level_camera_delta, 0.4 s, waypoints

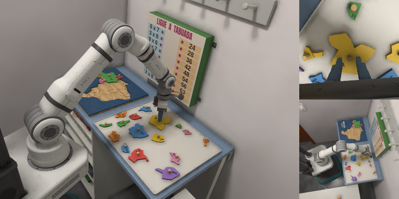R 137 776 977, 0 100 -1, -6 -1 -100, 30. Camera 1580, 6 57 82, 99 -10 0

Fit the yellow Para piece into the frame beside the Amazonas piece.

R500516500500500499470
